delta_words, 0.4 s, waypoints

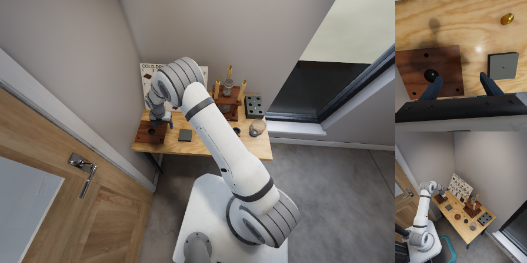R -200 756 494, 0 100 0, 100 0 -9, 82. Camera 844, 0 85 52, 100 0 0

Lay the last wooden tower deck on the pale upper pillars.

R left 34 down 20 near 7 tipaway 1 ccw 1
